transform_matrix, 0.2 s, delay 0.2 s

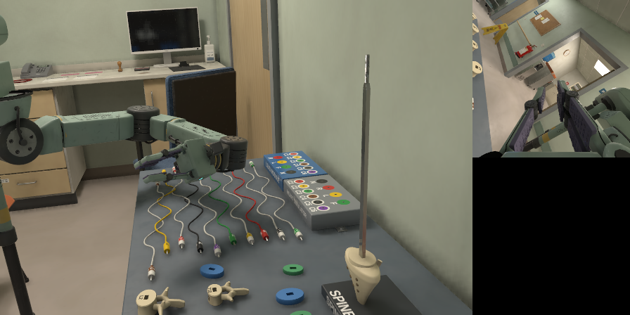R 553 -235 946, -76 -63 12, -24 45 86, 21. Base. Camera 608 -1082 1221, 13 94 -30, 99 -16 -6
matrix: 0.599 -0.237 -0.765 0.553 -0.630 0.450 -0.633 -0.235 0.494 0.861 0.120 0.946; gripper: 0.021
base: 0.000 0.000 0.000

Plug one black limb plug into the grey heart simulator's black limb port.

matrix: 0.807 -0.128 -0.577 0.576 -0.503 0.363 -0.784 -0.250 0.310 0.923 0.229 0.936
